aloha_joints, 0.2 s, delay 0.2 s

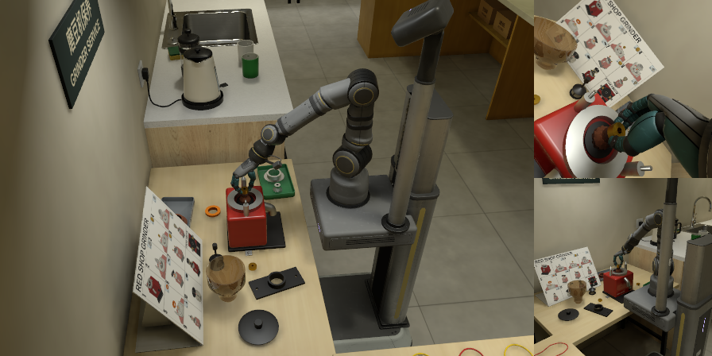R joints -140 9 -148 139 49 20 -60, 414 3 204, -1 -1 -100, 98 19 -1, 17, tips 13 24 104, 20 54 105, 5 54 105. Torso joints 506. Base. Camera 433 1270 1252, -6 -78 -62, -100 8 -1
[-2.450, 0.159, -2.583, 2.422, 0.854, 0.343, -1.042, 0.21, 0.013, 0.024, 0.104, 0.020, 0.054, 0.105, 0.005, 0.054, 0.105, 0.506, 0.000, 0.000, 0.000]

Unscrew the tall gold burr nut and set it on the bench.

[-2.238, -0.129, -2.498, 2.158, 0.759, 0.826, -1.778, 0.03, 0.015, 0.045, 0.097, 0.018, 0.045, 0.102, 0.005, 0.044, 0.101, 0.507, 0.000, 0.000, 0.000]
